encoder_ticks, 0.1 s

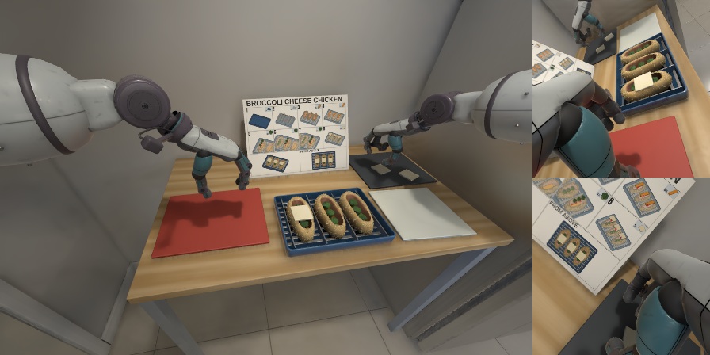R joints -26 116 38 86 108 -33 -1, 815 -516 957, 1 0 -100, 97 24 1, 36, tips 23 19 142, 23 97 143, 9 54 93. L joints 134 47 -101 115 103 -50 -8, 639 35 1029, 0 1 -100, -29 96 1, 67, tips 22 -14 153, 30 -101 155, 6 -102 155. Torso joints 404. Base. Camera 232 -12 1368, 78 -11 -61, -14 -99 0
1750,3373,2482,3031,3272,1670,2033,36,23,19,142,23,97,143,9,54,93,3567,2588,902,3360,3223,1485,1952,67,22,-14,153,30,-101,155,6,-102,155,404,0,0,2048

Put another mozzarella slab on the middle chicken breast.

1668,3379,2543,2936,3368,1664,1888,36,23,19,142,23,97,143,9,54,93,3567,2588,902,3360,3224,1485,1951,68,22,-14,153,30,-101,155,6,-102,155,404,0,0,2048
